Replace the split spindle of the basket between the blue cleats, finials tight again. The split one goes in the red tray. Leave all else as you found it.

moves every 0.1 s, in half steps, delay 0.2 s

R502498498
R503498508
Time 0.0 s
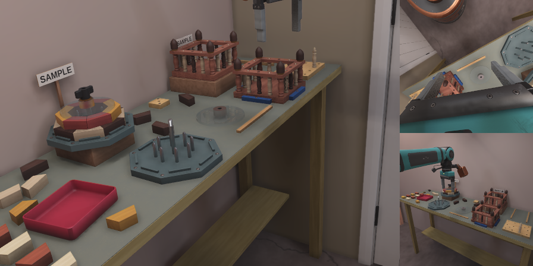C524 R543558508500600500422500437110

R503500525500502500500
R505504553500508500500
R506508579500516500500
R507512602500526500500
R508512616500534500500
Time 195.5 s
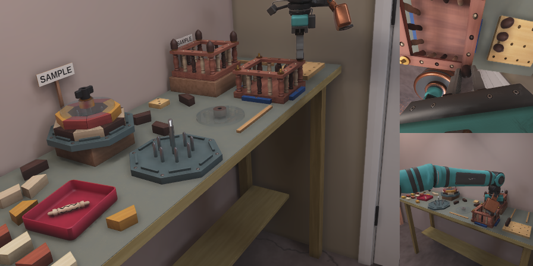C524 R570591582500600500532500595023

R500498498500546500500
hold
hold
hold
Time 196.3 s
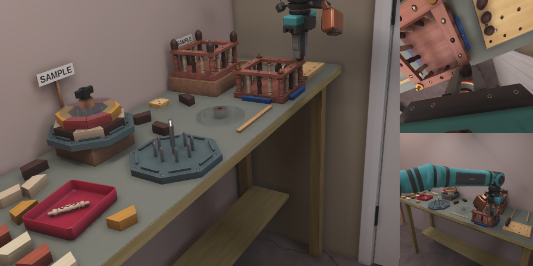C524 R570592582500600500564500577032

R502496498500362500500
R500496498500362500500
R500498498500362500500
R500498498502362500500
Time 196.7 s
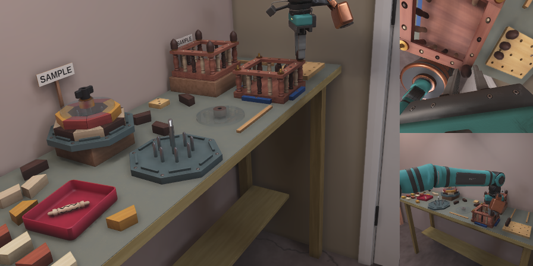C524 R570591582500600500487500599031

R500498498502362500500
R500496496502362500500
R500498496500362500500
R500498498500362500500
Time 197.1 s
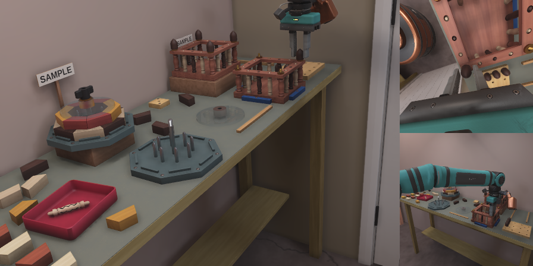C524 R570591582500600500418500557031

R502498498500362500500
R502496498500362500500
R502496498500364502500
R500498498500364502500
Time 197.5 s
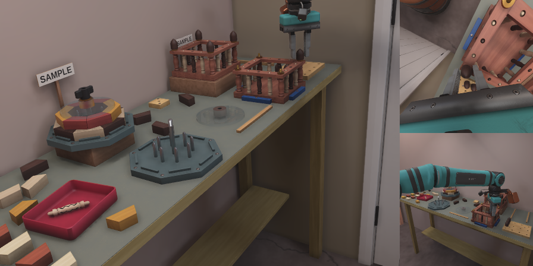C524 R570592582501600500403501477031

R500498498500362502500
R500498498500362500500
R500496498500362500500
R500498498500362500500
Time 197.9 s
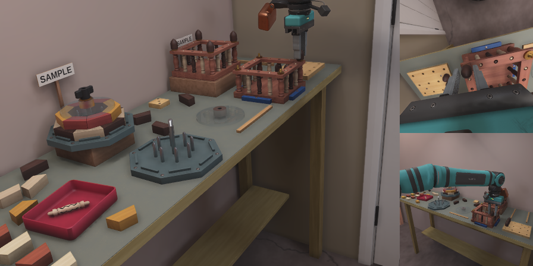C524 R570592582500600500452500412031

R500498498500362500500
R502498498500362500500
R500498498498362500500
R500498498498362500500
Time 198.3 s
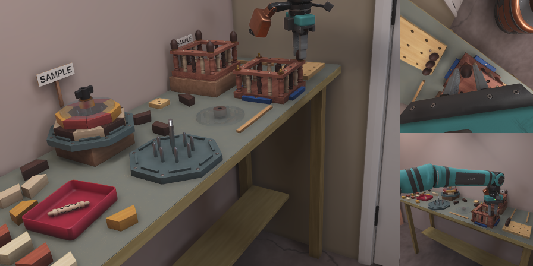C524 R570592582500600501533500406031

R500498498498362500500
R500496498500364500500
R502496498500364500500
R500496498500370500500
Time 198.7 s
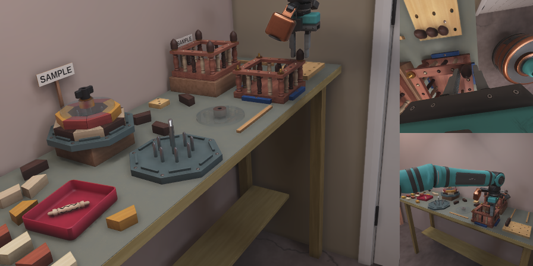C524 R570592582500600500592500462031

R500498498500408500500
hold
R500498498500488498500
R500498498500498498500
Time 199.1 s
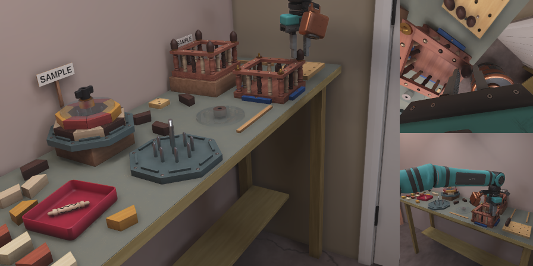C524 R570591582500600500596500529031

hold
hold
R502496498500548500469
R502498498500594500500
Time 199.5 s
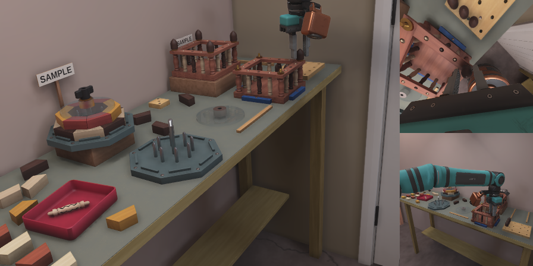C524 R570592582500600500595500532031

R502498498500630500500
R500498498500636500500
R500498498502638500500
R500498498502638500500
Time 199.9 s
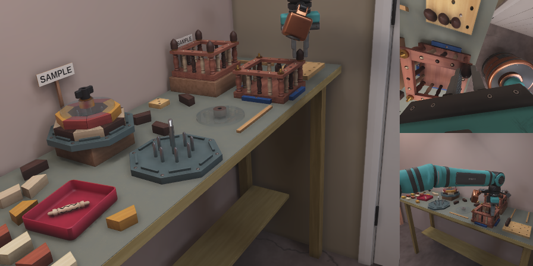C524 R570592582500600500598499479022

R500498498502638500500
R500498498502638500500
R502498498502638500500
R502498498502638500500
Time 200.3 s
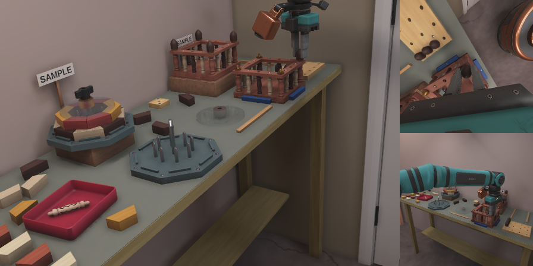C524 R570592582501600500550500413022

R502498498502638500500
R500498498502638500500
R500498498502638500500
R500498498502638500500
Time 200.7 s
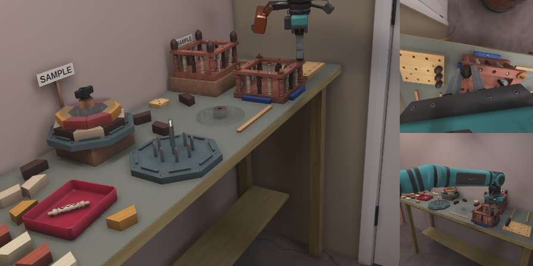C524 R570592582500600499469500405022

R500498498502638500500
R502498498502638500500
R502498498500638498500
R502498498500638498500
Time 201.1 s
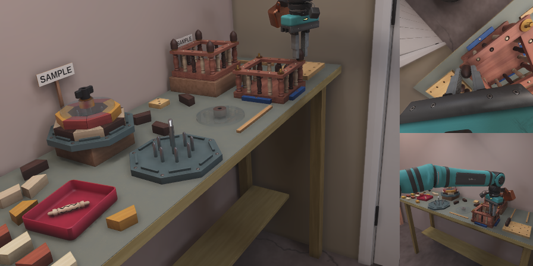C524 R570592582500600500408500460022

R500498498500638498500
R500498498500638498500
R500498498500638500500
R500498498500636500500
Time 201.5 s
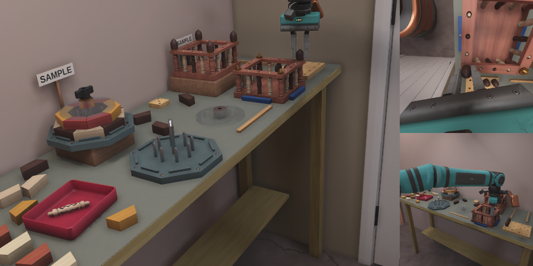C524 R570592582500600500409500541022

R500498498500636500500
R500498498500638500500
R500498498500638500500
R500498498500638500500
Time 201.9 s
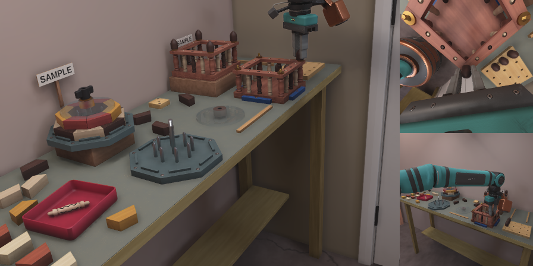C524 R570592582500600500469500595022

R500498498500638500500
R500498498500632500500
R500498498500592500500
R500498498500548500500
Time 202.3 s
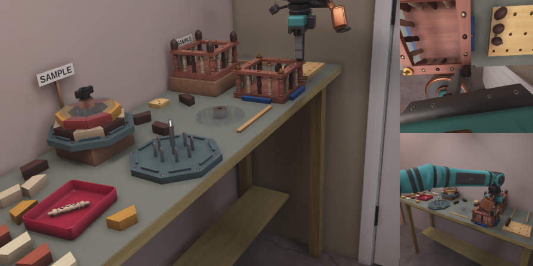C524 R570592582500600500550500587022

hold
hold
hold
R502498498500454500510
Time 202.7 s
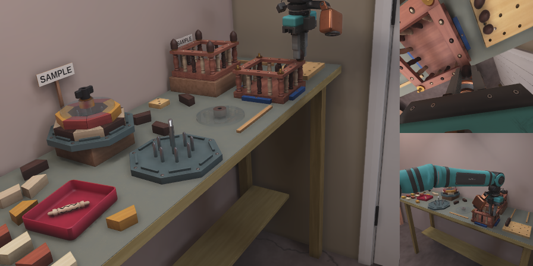C524 R570592582501600500573500568023

R502498498500408500508
R502496498500372500500
R500496498500364500500
R500496498500362500500
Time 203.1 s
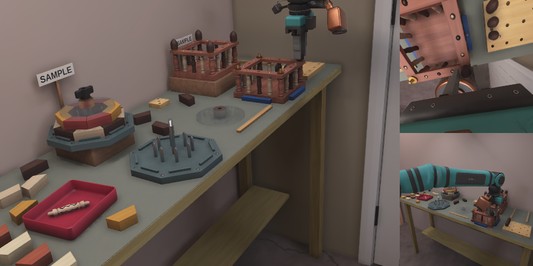C524 R570592582500600500548500588031

R500498498500362500500
R500498498500362500500
R500498498500362500500
R500498498500362500500
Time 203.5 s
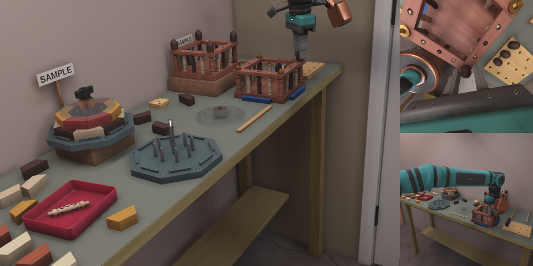C524 R570592582500600500467500594031

R500498498500362500500
R500498498500362500500
R500496498502362502500
R500496498500362502500
